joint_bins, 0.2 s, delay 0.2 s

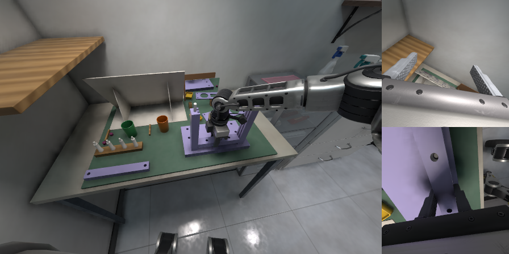R joints 92 18 -116 84 -85 66 141, 470 -69 65, 0 0 -100, -97 -23 0, 33. L joints 151 5 -112 37 -97 94 -131, 532 209 742, 73 50 -45, 57 -82 0, 110. Torso joints 415. Base. Head 5 46. Camera 120 6 509, 69 6 -72, 8 -100 0

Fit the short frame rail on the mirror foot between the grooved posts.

126 126 125 125 128 124 127 55 128 128 128 128 128 128 128 255 128 128 128 128 128 128
